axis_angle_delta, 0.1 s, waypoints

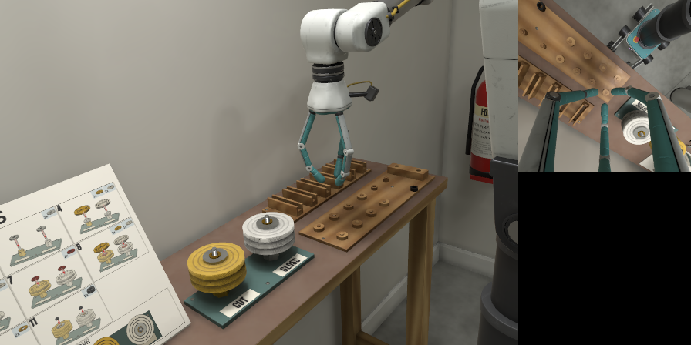R 417 -79 122, 0 1 -100, -24 97 1, 29, tips 0 -21 199, 18 11 200, -18 11 200. Base. Camera -158 565 515, 72 -57 -39, -65 -75 -10

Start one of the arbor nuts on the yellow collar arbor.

position: -1.4 -9.9 -1.6; rotation: -0.70 0.64 -0.31 0.3; thumb: 0.0 0.0 0.0; index: 0.0 0.0 0.0; middle: 0.0 0.0 0.0
base: 0.0 0.0 0.0
